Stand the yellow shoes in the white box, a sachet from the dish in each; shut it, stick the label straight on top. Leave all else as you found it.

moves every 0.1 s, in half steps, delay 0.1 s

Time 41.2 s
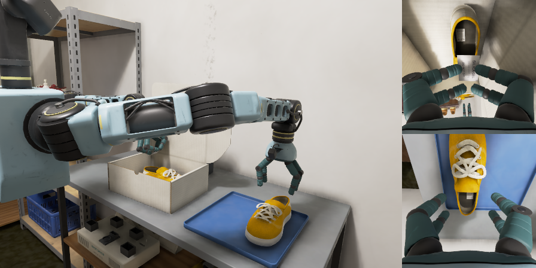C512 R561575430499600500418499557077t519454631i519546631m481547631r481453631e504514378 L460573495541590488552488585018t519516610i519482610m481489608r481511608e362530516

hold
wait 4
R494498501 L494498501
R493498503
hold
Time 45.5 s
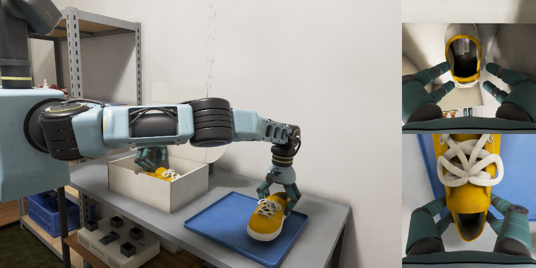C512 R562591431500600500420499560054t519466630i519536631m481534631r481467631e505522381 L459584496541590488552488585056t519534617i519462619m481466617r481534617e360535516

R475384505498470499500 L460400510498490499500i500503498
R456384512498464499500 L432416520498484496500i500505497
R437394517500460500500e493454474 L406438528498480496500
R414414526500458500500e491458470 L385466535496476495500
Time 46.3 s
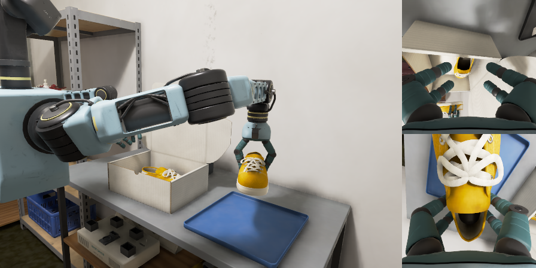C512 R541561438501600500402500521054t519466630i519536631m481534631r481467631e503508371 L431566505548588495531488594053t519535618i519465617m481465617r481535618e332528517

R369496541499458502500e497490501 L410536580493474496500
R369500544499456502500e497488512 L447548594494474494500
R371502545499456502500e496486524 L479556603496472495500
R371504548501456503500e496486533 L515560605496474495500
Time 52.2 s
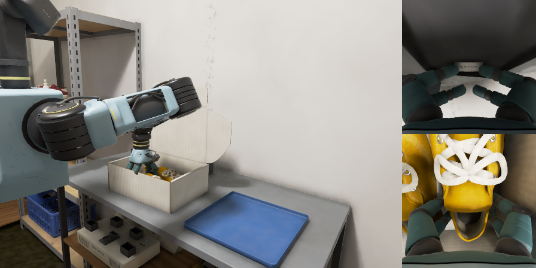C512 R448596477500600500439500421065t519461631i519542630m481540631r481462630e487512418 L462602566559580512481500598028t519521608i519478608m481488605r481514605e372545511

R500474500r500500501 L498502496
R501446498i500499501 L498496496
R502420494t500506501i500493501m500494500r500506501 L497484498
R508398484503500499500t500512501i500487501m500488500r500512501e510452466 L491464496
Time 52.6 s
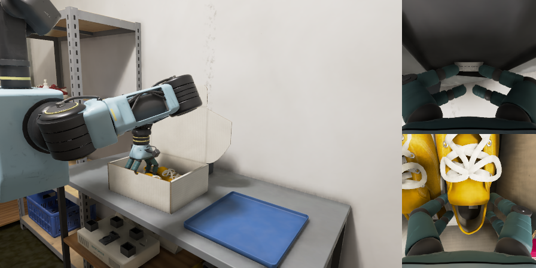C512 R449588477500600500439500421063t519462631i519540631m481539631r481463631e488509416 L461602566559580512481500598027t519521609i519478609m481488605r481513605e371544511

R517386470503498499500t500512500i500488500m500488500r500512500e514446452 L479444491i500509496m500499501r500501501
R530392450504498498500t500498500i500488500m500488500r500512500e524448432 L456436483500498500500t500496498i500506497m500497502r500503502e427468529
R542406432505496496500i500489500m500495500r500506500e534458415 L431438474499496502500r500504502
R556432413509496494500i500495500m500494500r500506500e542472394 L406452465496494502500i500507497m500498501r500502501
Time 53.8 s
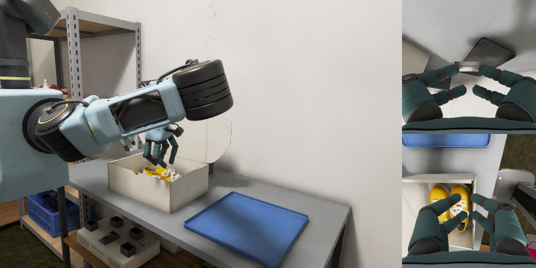C512 R473564440509599514445517418009t519482628i519507626m481507627r481493627e501504365 L420582545550584519460503591027t519521609i519478610m481489605r481513605e321532513

L452444390493476510500
Rt500499501 L478446383495476508500
L503456378495476508500
L533466379495476508500
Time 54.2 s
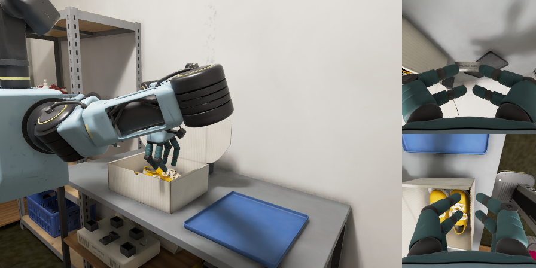C512 R475564438510599514445517418025t519479631i519520631m481520631r481480631e501506360 L413573526543587524447503584027t519521609i519478610m481489605r481513605e313528509

Rr500499500 L555480381495474508500
L575490387497474508500e642492549
L588500393497474508500e663490536
L597506398498476506500
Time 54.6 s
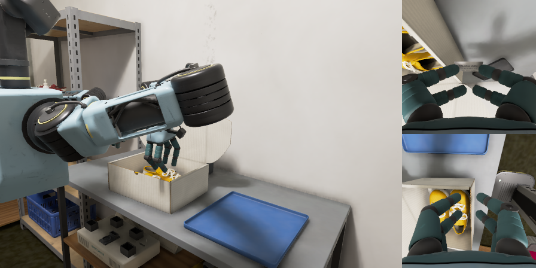C512 R475564438510599514445517418026t519479631i519521631m481521631r481479631e501506361 L422570507534590528434502575027t519521609i519478610m481489605r481513605e328528515

L599512405498476506500
L594512413498478503500
R498498499 L583510423499482502500
L561508442500488500500
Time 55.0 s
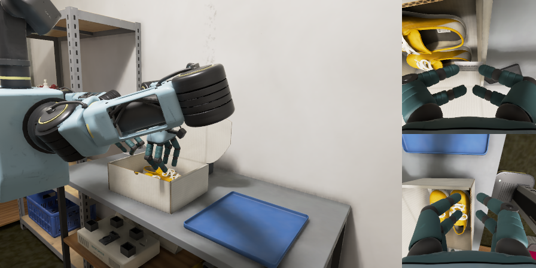C512 R475564438510599514445517418026t519479631i519521631m481521631r481479631e501506361 L439572491527591531424500565027t519521609i519478610m481489605r481513605e358527517

L540504459500492500500
L521502478
Lt500495498i500508496m500497502r500502502
L499500497t500497499i500505497m500495503r500504503
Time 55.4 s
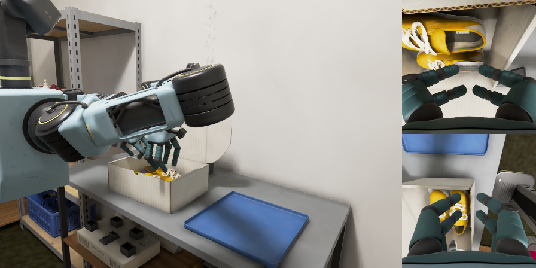C512 R475564438510599514445517418026t519479631i519521631m481521631r481479631e501506361 L446573484524591533421499561027t519521609i519478610m481489605r481513605e372527513

Lr500504502
hold
Lm500499500
hold
hold
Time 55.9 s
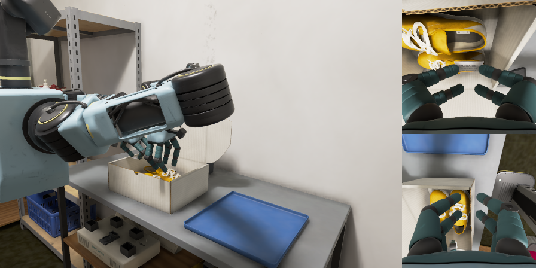C512 R475564438510599514445517418026t519479631i519521631m481521631r481479631e501506361 L446573484525591532421500561028t519522610i519478609m481484607r481517607e372527513

R496498500 L498500503
hold
hold
L497500501
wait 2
L498510499
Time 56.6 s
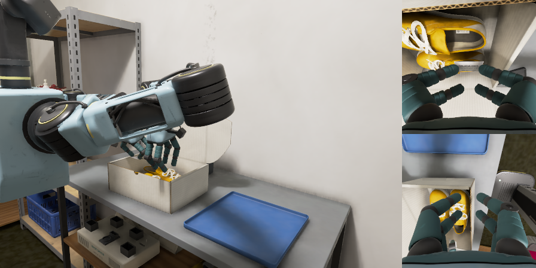C512 R475564438510599514445517418026t519479631i519521631m481521631r481479631e501506361 L446573485525591532421500561028t519522610i519478610m481484607r481517607e372527513

L499522497500498500500
L501542498500496500500
L501554498e508518495
L501556498
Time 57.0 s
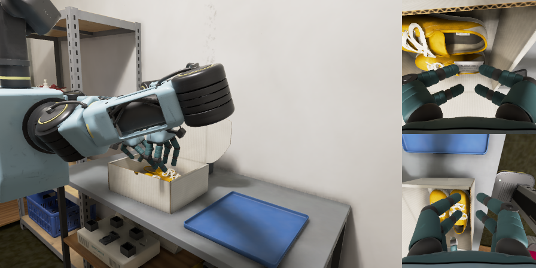C512 R475564438510599514445517418026t519479631i519521631m481521631r481479631e501506361 L446577485524591533420500560028t519522610i519478610m481484607r481517607e372529513

L498550499i500504498
L497536498t500499499i500502499
L498520499t500501500i500499500m500499500r500501500
Lt500503500i500497500m500497500r500503500
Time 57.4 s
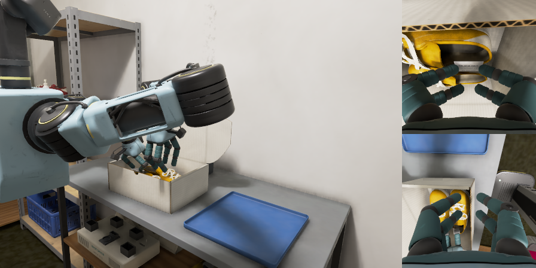C512 R475564438510599514445517418026t519479631i519521631m481521631r481479631e501506361 L447585485524591533420500560028t519522610i519477610m481484607r481517607e373532513

L497500501t500505501i500496501m500494500r500505500
L497496501t500512508i500487509m500484509r500514509
L497492501t500510507i500490507m500485509r500514509
L498492499m500488508r500511508
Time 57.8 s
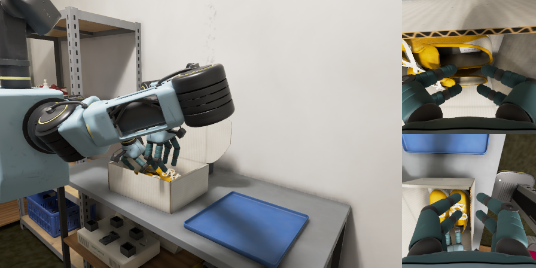C512 R475564438510599514445517418026t519479631i519521631m481521631r481479631e501506361 L447586485524591533420500560039t519527612i519473612m481478609r481523609e372533513

L498492499
L498494499
L498492499
L498484499m500499500
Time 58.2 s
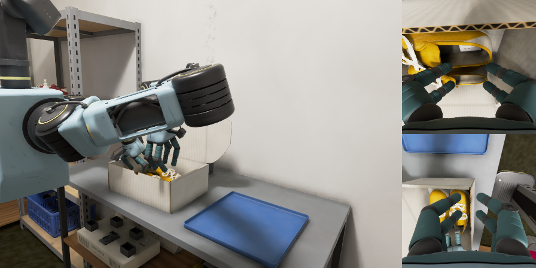C512 R475564438510599514445517418026t519479631i519521631m481521631r481479631e501506361 L447585485524591533420500560051t519534617i519466617m481467617r481533617e372532513

L497472498
L498452499
L497432501
L497418501
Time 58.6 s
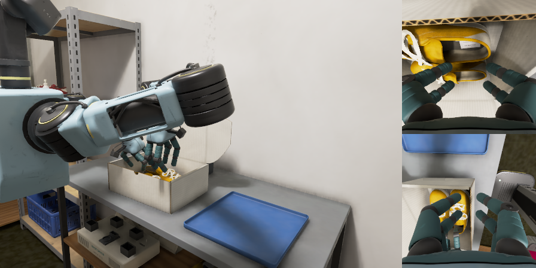C512 R475564438510599514445517418026t519479631i519521631m481521631r481479631e501506361 L447581485524591533420500560051t519534617i519466617m481466617r481534617e373530513

L498414499
L498430499
L498450499
L498472499
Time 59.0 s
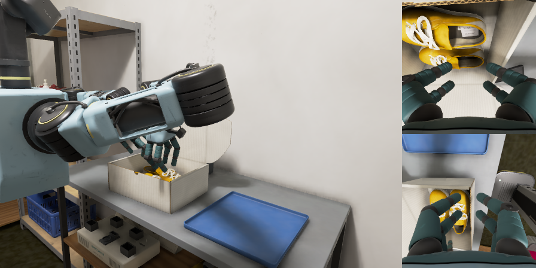C512 R475564438510599514445517418026t519479631i519521631m481521631r481479631e501506361 L447568485524591533420500560051t519534617i519466617m481466617r481534617e373525513

hold
hold
hold
Lr500501500
Lt500505505i500495505m500495505r500505505
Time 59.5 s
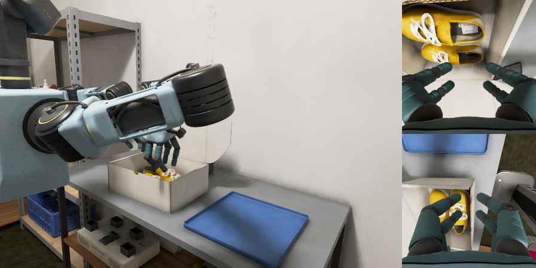C512 R475564438510599514445517418026t519479631i519521631m481521631r481479631e501506361 L447564485524591533420500560051t519534617i519466617m481466617r481534617e373523513

Lt500515511i500485511m500485511r500515511
Lt500525513i500475513m500475513r500525513
Lt500525509i500473510m500473510r500527510
Lt500515504i500482505m500482505
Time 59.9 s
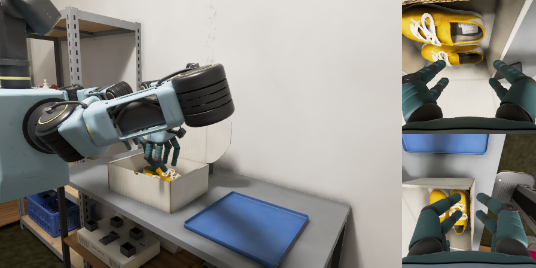C512 R475564438510599514445517418026t519479631i519521631m481521631r481479631e501506361 L447564485524591533420500560090t519554629i519448628m481448629r481552629e373523513

Lt500508501i500490501m500490501r500510501
Lt500503500
hold
R497500501 L497498501t500494500i500506500m500506500r500494500
R490502505 L492490505501504503500t500488500i500513500m500512500r500488500
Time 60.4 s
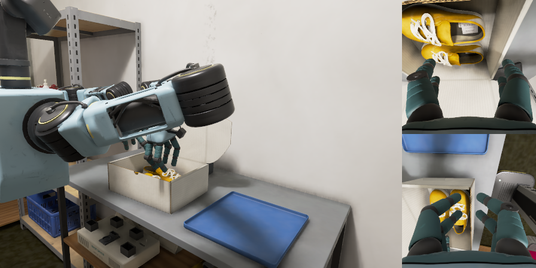C512 R475564438510599514445517418026t519479631i519521631m481521631r481479631e501506361 L447564485524591533420500560112t518565631i519435631m481435631r481565631e373523513

R481506511 L486480510501512506500t500489500m500512500
R465514525 L477460521502526511500t500489500i500511500m500511500r500489500
R452520538 L467442533504538517500t500489500i500511500m500511500r500489500
R442524546500498500500 L456424546505552522500t500489500i500512500m500511500r500489500e446460513
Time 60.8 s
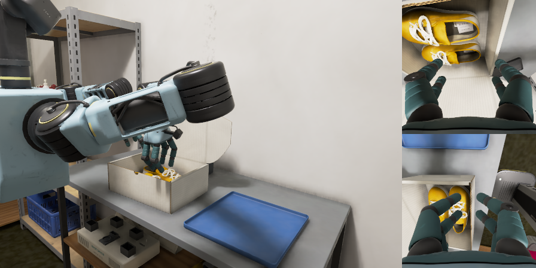C512 R471566441510599514445517418026t519479631i519521631m481521631r481479631e501505364 L444560487523592531426496567088t518552632i519448631m481447631r481553631e371522514

R440524545 L449410553505560525500t500490500i500511500m500511500r500489500e437454512
R448520536 L445402555504566527500t500489500i500511500m500511500r500489500e435440505
R463514524 L445400555504568527500t500489500i500511500m500511500r500489500e438442500
R480508513 L449400557504570527500t500489500i500512500m500511500r500489500e442438494
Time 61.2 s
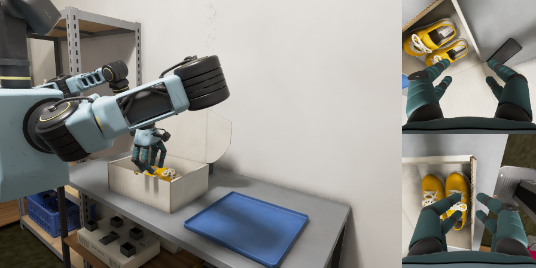C512 R462570448510599514446517418026t519479631i519521631m481521631r481479631e501501378 L436545496520594526455485588061t518538632i519461631m481460631r481540632e361514515

L454402561505570525500t500488500i500512500m500512500r500489500e450440489
R497500501 L467406569504570524500t500488500i500512500m500512500r500488500e465444484
L483414577502570523500t500494500i500505500m500511500r500489500e486446481
L509428586502572523500t500496499i500506499m500506499r500494499e516458482
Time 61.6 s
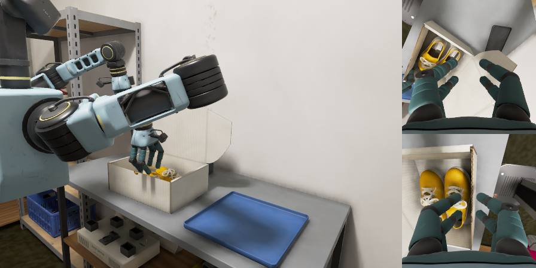C512 R461570449510599514446517418026t519479631i519521631m481521631r481479631e500501381 L429529507516597521497479598034t519524632i519474631m481473632r481527632e352504514

L530446591501572520500t500497499i500503499r500497499e544464480
L546464587503566518500t500494498i500509498m500506498r500493498e557472477
L551480576503556514500t500498500i500502500m500503500r500497500e567478477
L545488555503542509500t500496499i500507498m500508498r500492498
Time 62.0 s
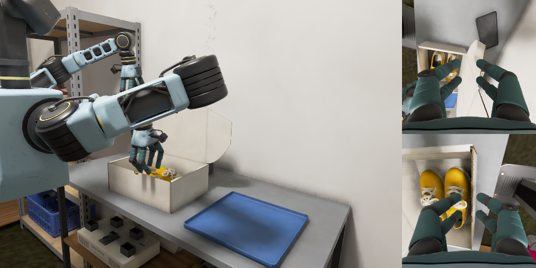C512 R461570449510599514446517418026t519479631i519521631m481521631r481479631e500501381 L434520522511598514539482590023t519519630i519480630m481479630r481521630e356497511

L534496536503530507500t500503501i500499501m500499501r500501501
L520500517
Lt500503501i500497501
L502500501503502499500
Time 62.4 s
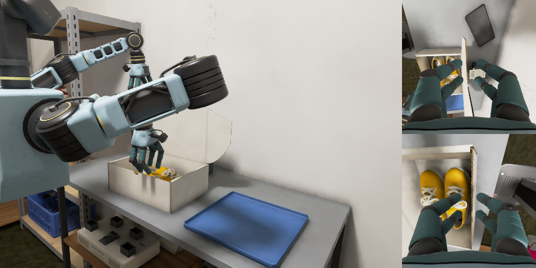C512 R461570449509599514446517418026t519479631i519521631m481521631r481479631e500501381 L439519528509599513554484583024t519521631i519480631m481481631r481519631e365496508

L498500499
Lm500499500r500501500
hold
R498504499t500503499i500496499m500496499r500504499 L503500495t500499500i500501500m500501500r500499500
R497510498t500506498i500491497m500491497r500509497 L509500489m500501500r500499500
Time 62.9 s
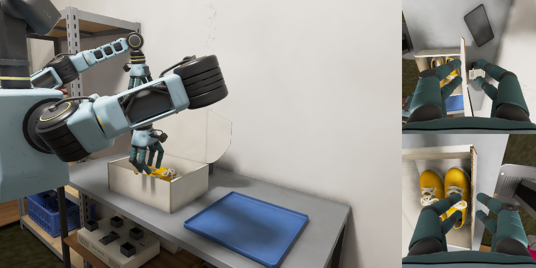C512 R461570449509599514446517418026t519479631i519521631m481521631r481479631e500501381 L439519529509599514555483582026t519521631i519479631m481479631r481521631e365496508

R497522498t500502499i500496499m500496499r500504499e500502507 L522500481
R497536498t500499501i500501501m500501501r500499501 L536500471
R497546498 L547498464
R498550496i500503501m500503501r500497501 L555498459
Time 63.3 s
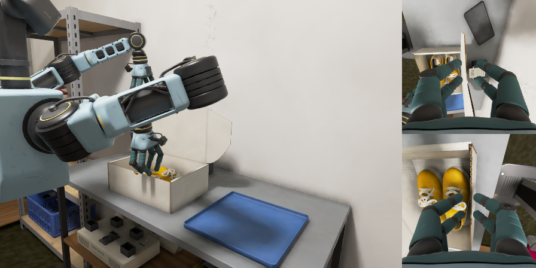C512 R460574449510599514446517418018t519482630i519516630m481516630r481484630e500501382 L443519526509599514555483582024t519520631i519480631m481480631r481520631e368495507

R499544497t500505500i500496500m500496500r500504500 L557498460
R499532497i500495500m500495500r500505500 L553500463501500498500
R498520499t500505500i500495500 L543500466t500495500i500504500m500505500r500495500
Rt500505500i500495500m500495500r500505500 L531500475
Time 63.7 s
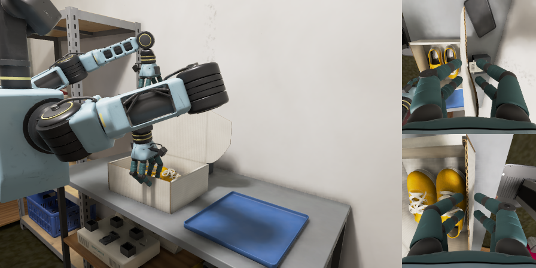C512 R460582449509599514446517418015t519484631i519516631m481516631r481484631e501504385 L453519520509599514555483582024t519520631i519480631m481480631r481520631e378495502

Rt500505500i500495500m500495500r500505500 L518498483t500495500i500504500m500505500r500495500
Rt500505500i500495500m500495500r500505500 Lt500495500i500504500m500505500r500495500
Rt500505500i500495500m500495500r500505500 L502500497t500495500i500504500m500505500r500495500
Rt500505500i500495500m500495500r500505500 Lt500495500i500504500m500505500r500495500
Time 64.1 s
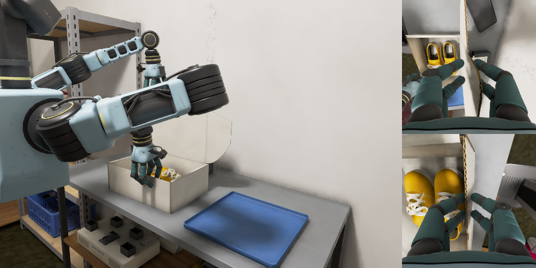C512 R460583449509599514446517418004t519490631i519510631m481510631r481490631e501505385 L457519516510598514554483582014t519514631i519484631m481486631r481515631e382495499

Rt500501500i500499500m500499500r500505500 L497500501504500498500t500495500i500504500m500505500r500495500
Rt500507496i500488494m500488494r500511494 L496500500508500495500t500495500i500504500m500505500r500495500
Rt500515491i500477486m500477486r500521487 L495500497516500489500t500495500i500504500m500505500r500495500e467490514
Rt500520488i500469480m500470480r500529480 L494500494526500481500t500499500i500504501m500501500r500495500
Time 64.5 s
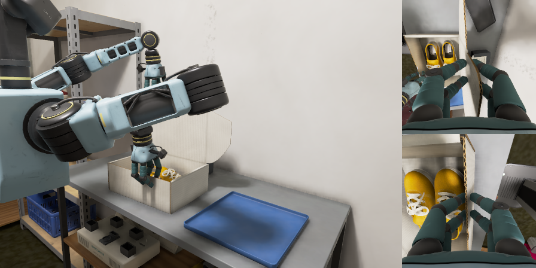C512 R460583449509599514446517418000t519492631i519508632m481508631r481493632e501505385 L457519517511598516554480582003t518508631i519489631m481491631r481509631e381495500

Ri500471481r500528481 L491500492535500475500i500504500m500500499r500499499
L490502489542500472500t500494498i500505498m500508497r500493497
L489504488544500472500t500486493i500516491m500520490r500481490
L490506486546500470500t500479488i500526483m500530482r500471481
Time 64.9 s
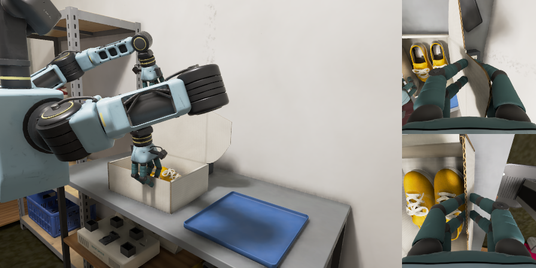C512 R460583449509599514446517418000t519494630i519507630m481507630r481494630e501505385 L457519516523591534550459576001t518508632i519491632m481491631r481508632e372493504

L489506488546500470500t500478487i500529481m500532480r500470480
L490506489546500470500t500479488
L490508489546500470500
L492510490547500468500
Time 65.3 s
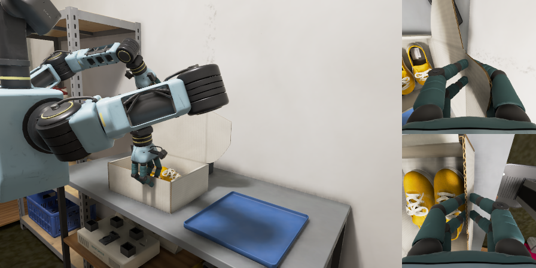C512 R460583449509599514446517418000t519494630i519507630m481507630r481494630e501505385 L456519514537573557541432561000t518506631i519492630m481492631r481506631e363492506

L492512490548500469500e483496501
L491512492548500469500
L493514493547500471500
L494514494546500470500
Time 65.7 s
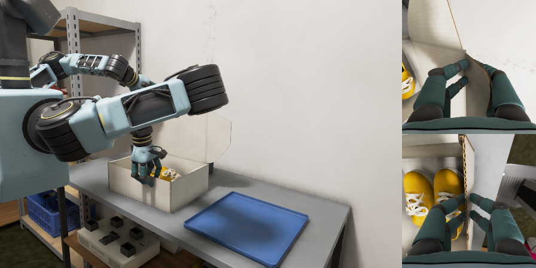C512 R460583449509599514446517418000t519494630i519507630m481507630r481494630e501505385 L455520513549547573527412539000t518506631i519492630m481492631r481506631e360492507

L494516494547500468500
L496516495547498468500
L496516495546498470500
L497516498544500472500
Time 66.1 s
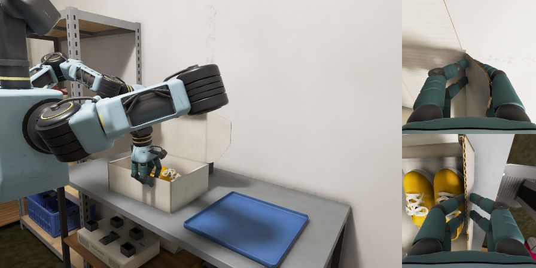C512 R460583449509599514446517418000t519494630i519507630m481507630r481494630e501505385 L454522512555517582510401514000t518506631i519493630m481493631r481506631e362493507

L497514498538500474500
L497512501529498481500
L497508501519498486500
L497506501
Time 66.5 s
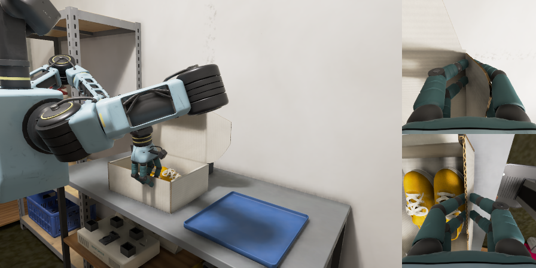C512 R460583449509599514446517418000t519494630i519507630m481507630r481494630e501505385 L454523511556490582494401491000t518506631i519493630m481493631r481506631e368495507

hold
hold
hold
L499502502498498503500t500484491i500521488m500523487r500476486
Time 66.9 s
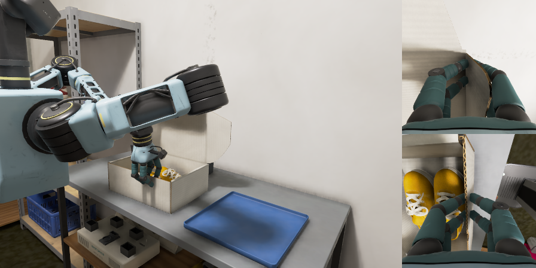C512 R460583449509599514446517418000t519494630i519507630m481507630r481494630e501505385 L454524511555485582491401487000t518506631i519493630m481493631r481506631e370496506

L501500503494498506500t500494497i500507496m500508496r500492496
L501498503486498510500t500501500i500499500m500499500r500501500
L500494504477498514500t500503500i500497500m500497500r500503500
L501492506470500521500t500504499i500495500m500495500r500504499e469486504
